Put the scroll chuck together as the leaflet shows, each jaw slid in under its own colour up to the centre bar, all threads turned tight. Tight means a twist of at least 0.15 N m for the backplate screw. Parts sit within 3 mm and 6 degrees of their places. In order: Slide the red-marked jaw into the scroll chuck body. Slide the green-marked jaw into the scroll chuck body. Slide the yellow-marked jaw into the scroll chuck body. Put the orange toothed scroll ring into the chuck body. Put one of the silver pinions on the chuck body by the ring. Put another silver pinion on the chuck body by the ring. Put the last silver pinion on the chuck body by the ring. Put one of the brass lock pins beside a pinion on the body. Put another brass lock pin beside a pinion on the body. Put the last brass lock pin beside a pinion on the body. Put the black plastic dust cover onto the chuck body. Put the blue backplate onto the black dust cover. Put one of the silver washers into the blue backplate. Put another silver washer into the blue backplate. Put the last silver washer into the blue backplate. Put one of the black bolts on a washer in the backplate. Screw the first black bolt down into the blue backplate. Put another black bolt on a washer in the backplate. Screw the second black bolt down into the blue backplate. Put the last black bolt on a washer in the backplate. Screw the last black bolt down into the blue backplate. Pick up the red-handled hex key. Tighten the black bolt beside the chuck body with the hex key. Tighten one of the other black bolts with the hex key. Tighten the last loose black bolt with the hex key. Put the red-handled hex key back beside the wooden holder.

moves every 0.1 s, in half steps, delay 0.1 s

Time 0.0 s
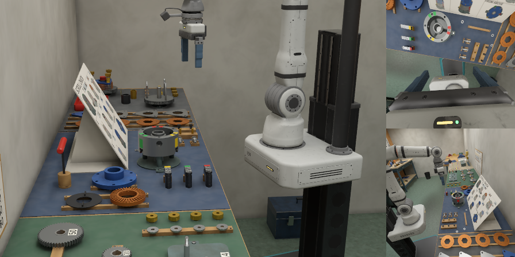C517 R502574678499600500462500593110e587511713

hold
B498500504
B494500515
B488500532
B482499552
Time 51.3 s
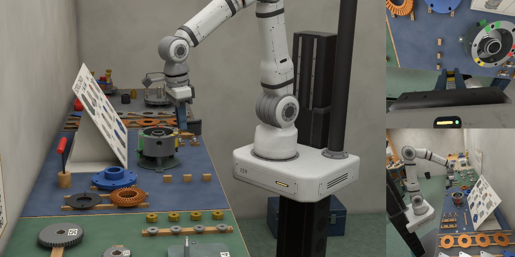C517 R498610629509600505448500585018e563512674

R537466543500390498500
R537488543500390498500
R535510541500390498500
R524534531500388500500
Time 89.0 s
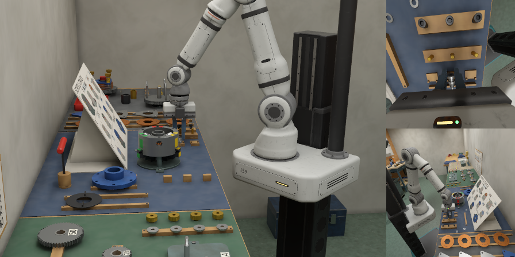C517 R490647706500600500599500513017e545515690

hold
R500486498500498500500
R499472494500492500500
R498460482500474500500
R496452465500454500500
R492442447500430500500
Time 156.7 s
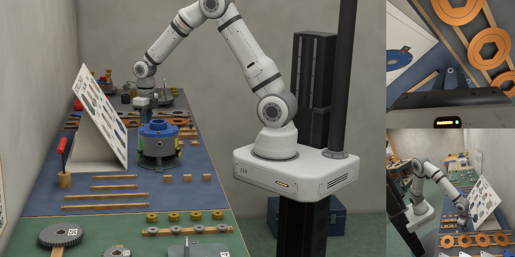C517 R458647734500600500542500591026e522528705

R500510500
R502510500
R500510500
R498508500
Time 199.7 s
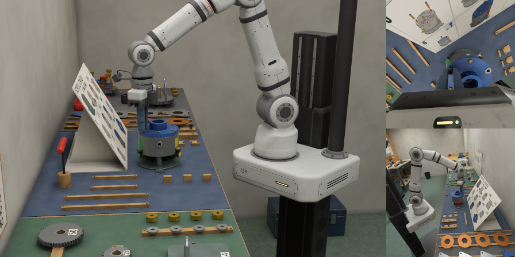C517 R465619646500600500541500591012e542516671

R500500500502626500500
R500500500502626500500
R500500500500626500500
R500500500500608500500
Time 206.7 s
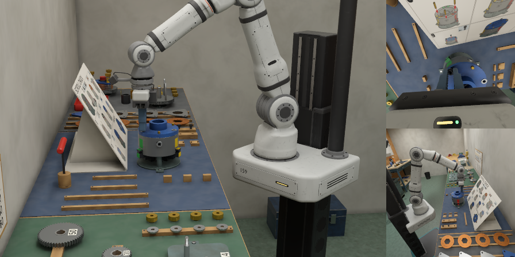C517 R465620646499600500510500599012e542516671

R502500500500608500500
R502500500500578500500
R502500500500552500500
R502498500500544500500
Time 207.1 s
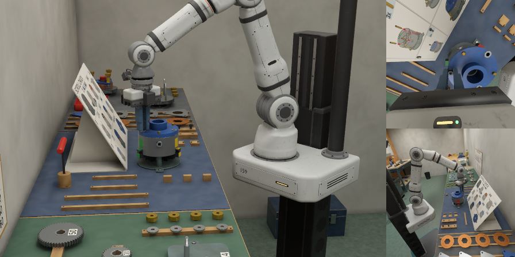C517 R465620646499600500574500567012e542516671

R502498500500542500500
R502500500500542500500
R502500500500558500500
R500500500500590500500
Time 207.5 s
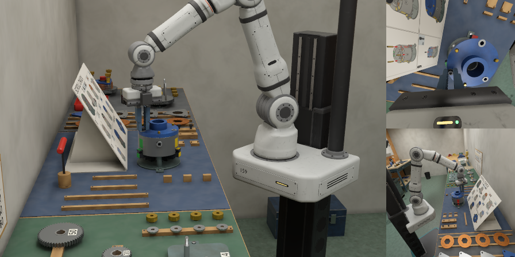C517 R465620646499600500593501538012e542516671

R500500500500614500500
R500500500500624500500
R500500500500626500500
R500500500500626500500
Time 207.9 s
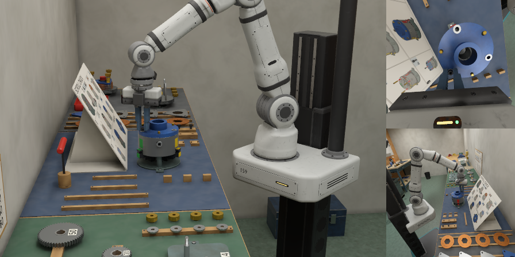C517 R465620646500600500596501472012e542516671

R500500500500600500500
R500500500500554500500
hold
hold
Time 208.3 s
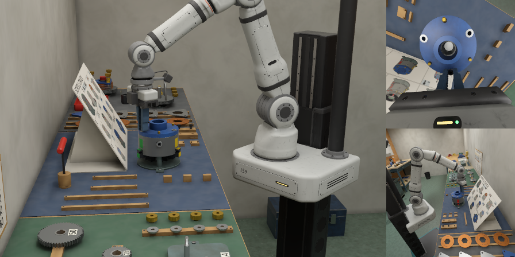C517 R465620646500600500558500418012e542516671

hold
R500500500500500500510
R500500500500500500508
hold
hold
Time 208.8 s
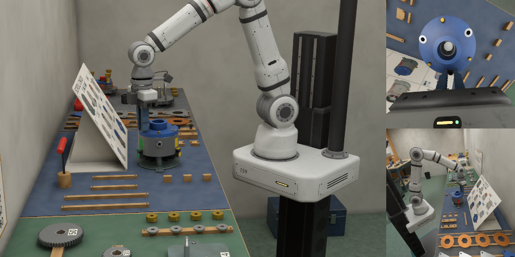C517 R465620646500600500557500418019e542516671

R500492500
R502482500500498500500
R503470506500490500510
R504464515500474500500
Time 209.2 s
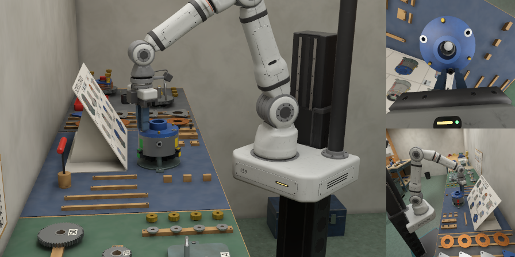C517 R465618646500600500557500418020e543516671

R508464535500454500500
R515470558500436500500
R522482581500420500500
R526494598500406500500
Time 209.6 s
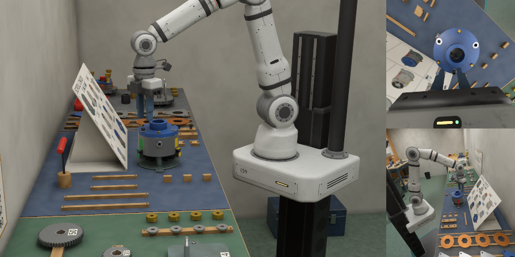C517 R467612652499600500578501438030e548514675

R527506606500398498500
R529512610500394498500
R529518610500394500500
R529522608500394500500
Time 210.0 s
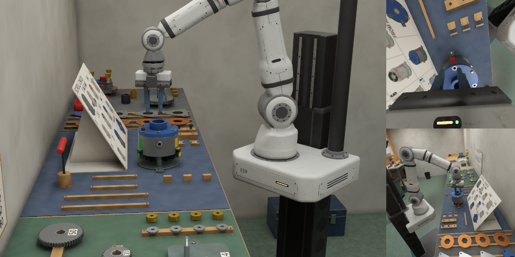C517 R472612673500600500600500501030e555512680

R529526608502394500500
R527530608502394500500
R529532608502394500500
R529536606502394500500
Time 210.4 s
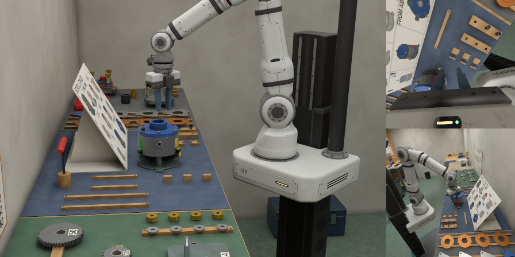C517 R478617694500600500573500568030e558512683

R526538602502398500500
R525542594500408500500
R522542585500422500500
R520540579502436500500
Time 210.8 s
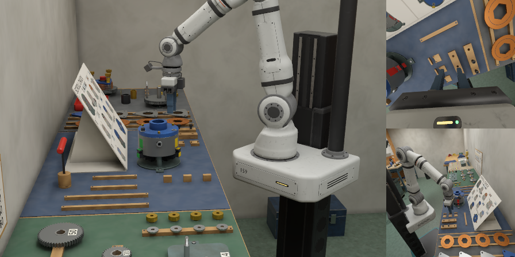C517 R485626717500600499506501600030e554513690

R518536569502450500500
R513532556502462500500
R509524539502472500500
R507516525502482500500
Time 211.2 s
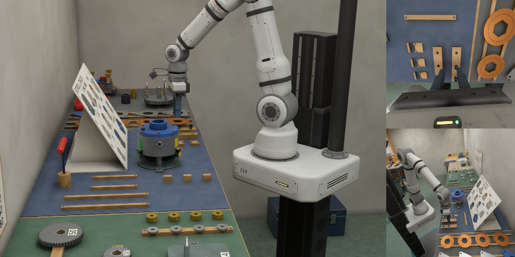C517 R488632729499600500476500597030e550514694

R504508515
R501502506500498500500
R500500502
hold
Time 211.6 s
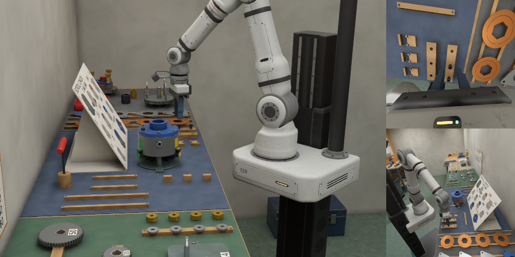C517 R489634733499600500468500595030e549515696

R500500500
hold
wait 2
R500508500500500500494
R500518498
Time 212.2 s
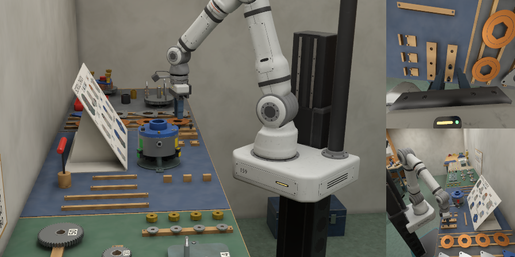C517 R489634733499600500468500595030e549515696

R502530498
R502536498
R502532500
R500522500
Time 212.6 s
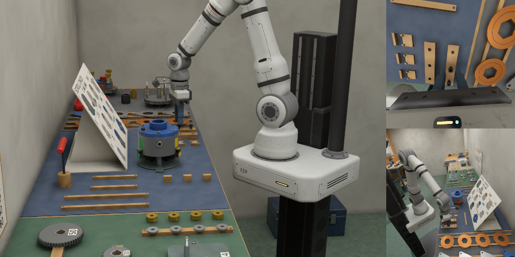C517 R489640732499600500468500595024e546516698

R500510500
hold
hold
R500500500500500498476
hold
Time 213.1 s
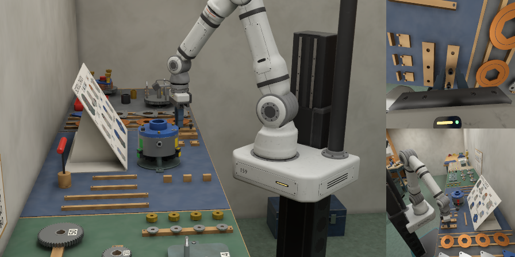C517 R489643732499600500468500595024e544517699

R500500500500500500500
hold
hold
hold
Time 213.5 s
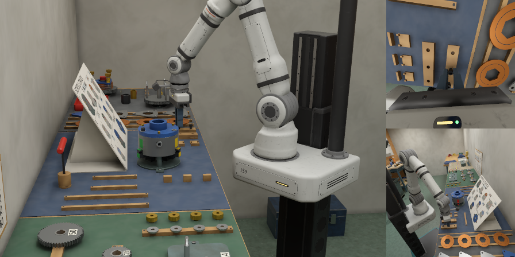C517 R489643732500600500468500595012e544517699

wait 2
R498488500
R498478498500498500500
R499472490500490500500
R500474480500478500500
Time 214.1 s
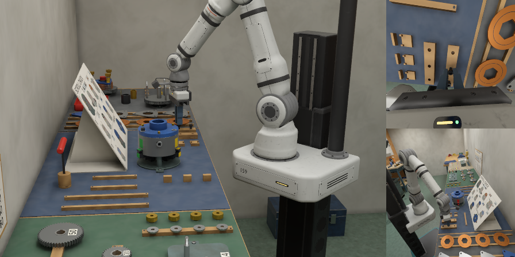C517 R489640732500600500467500594012e545516698

R501474462500458500500
R501470446500440500500
R501462426500420500500
R501454413498406500500
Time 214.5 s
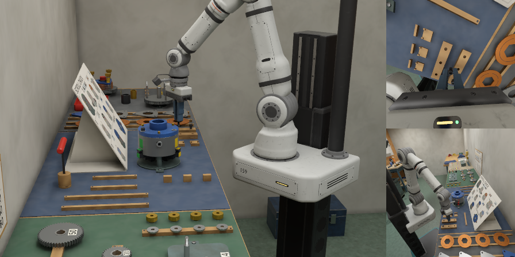C517 R489634723500600501438500578012e550514693

R500450405498398500500
R500448403498394500500
R500446401498392500500
R502444402498392500500
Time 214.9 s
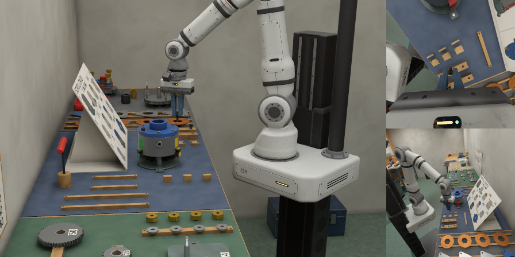C517 R489624705500600501402500518012e560512685

R500446403498392500500
R500448401498392500500
R499456397498390500500
R499464395498392500500
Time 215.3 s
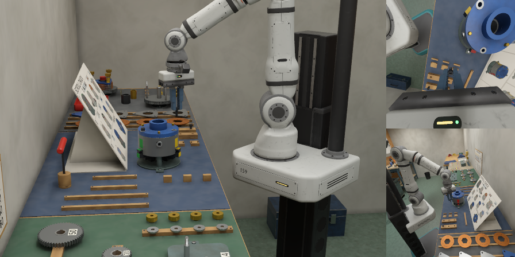C517 R489612682500600501422500437012e571511681

R501478397498398500500
R500490403498406500500
R501504409498420500500
R500512415498436500500
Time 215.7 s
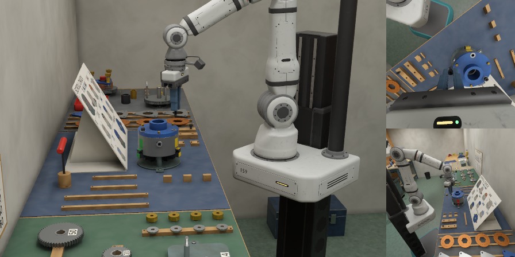C517 R489610662500600501477501403012e570511681

R499516427498454500500
R499516441498466500500
R499514460498478500500
R499508474498488500500
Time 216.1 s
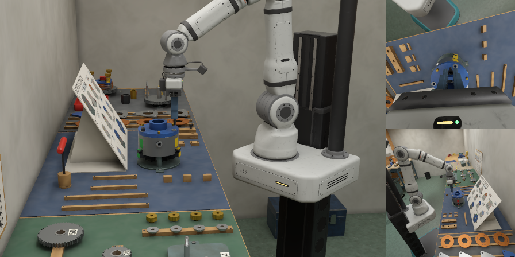C517 R489612651500600500502500400012e567511679

R499504488500494500500
R500502496500498500500
hold
hold
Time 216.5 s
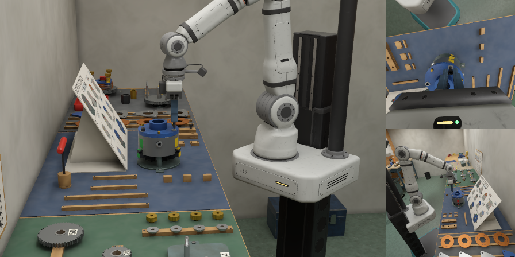C517 R489613648500600500506500400012e565511678

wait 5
R498502500
R498504500502500502500
R500508500
R502510500502500500500
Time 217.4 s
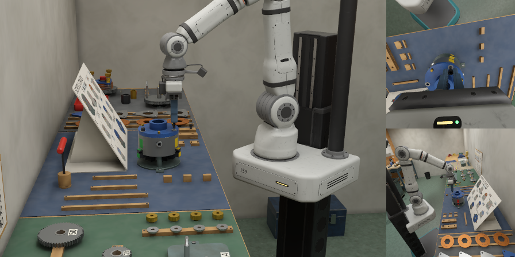C517 R489614649500600500506500400012e565511678

R500510500
R498510500
R500510500
R500510500
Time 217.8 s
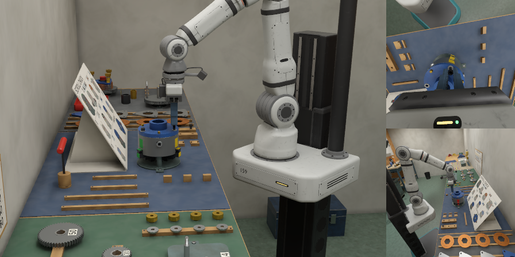C517 R489616648500600501506501400012e564511678

R500512500
R500512500
R500510500
R500510500
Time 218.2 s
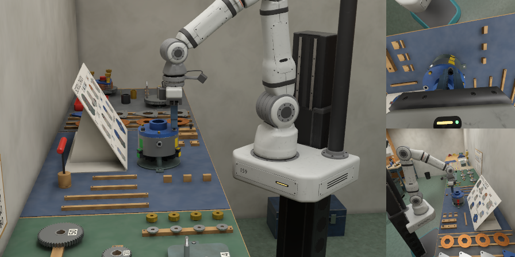C517 R489618648499600501506501400012e563511677

hold
R500500500
hold
hold
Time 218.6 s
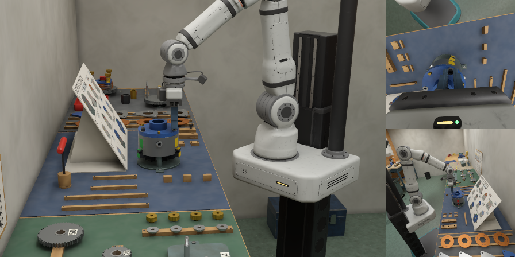C517 R489619649499600501506501400012e562512677

hold
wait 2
R500500500500548500500
R500500500500596500500
R500500500500622500500
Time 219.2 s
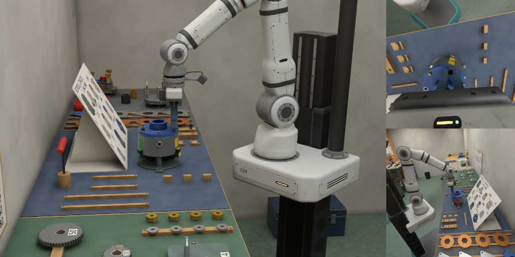C517 R489619649500600501485501401012e562512677

R500500500500624500500
R500500500500626500500
R500500500500626500500
R500500500500624500500
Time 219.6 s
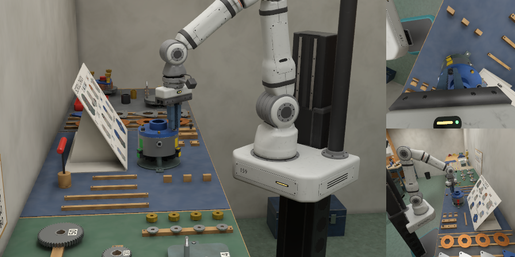C517 R489619648500600501421501438012e562512677

R500500500500624500500
R500500500500626500500
R500500500500626500500
R500500500500624500500
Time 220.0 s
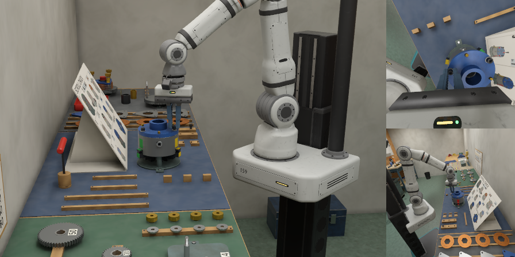C517 R489619648501600500402501521012e562512677

R500500500500624500500
R500500500500626500500
R500500500500626500500
R500500500500624500500
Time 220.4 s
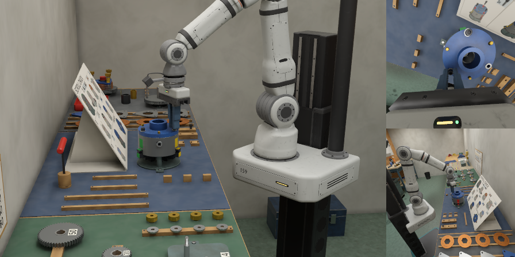C517 R489619648500600499453501588012e562512677

R500500500500624500500
R500500500500626500500
R500500500500626500500
R500500498500626500500
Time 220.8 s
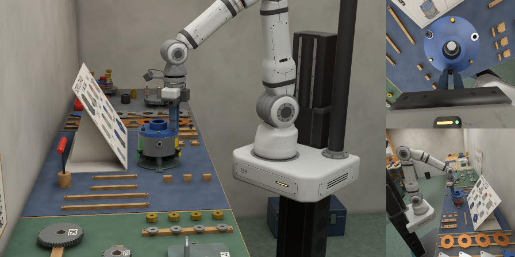C517 R489619648499600499537501593012e563511677

R500500498500624500500
R500500498500624500500
R500500498500626500500
R500500500500626500500
